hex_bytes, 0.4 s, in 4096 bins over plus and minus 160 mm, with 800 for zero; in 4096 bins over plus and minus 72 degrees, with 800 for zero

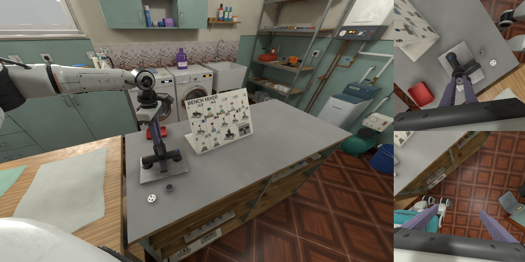R 391 127 -9, 0 100 0, 92 0 -38, 128. L -175 387 438, 0 100 0, -9 0 -100, 20. Base. Head 22 38. Camera 558, 0 61 79, 100 0 0

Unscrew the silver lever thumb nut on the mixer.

8008008008008008000008048027FD80380853FC15800800800800800
